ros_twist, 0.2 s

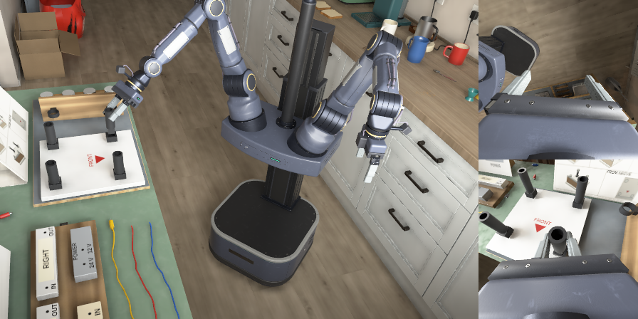R 559 -438 974, 76 -21 -61, -28 -96 -1, 31. L 355 416 1037, 0 0 -100, 87 50 0, 110. Base. Camera 1496 555 1879, -70 -35 -63, -51 86 9

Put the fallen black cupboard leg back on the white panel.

right_twist: {linear: {x: 0.000, y: -0.003, z: -0.026}, angular: {x: 0.02, y: 0.03, z: 0.00}}
right_gripper: {position: 0.000}
left_twist: {linear: {x: 0.000, y: 0.000, z: 0.000}, angular: {x: 0.00, y: 0.00, z: 0.00}}
left_gripper: {position: 0.110}
cmd_vel: {linear: {x: 0.000, y: 0.000}, angular: {z: 0.00}}
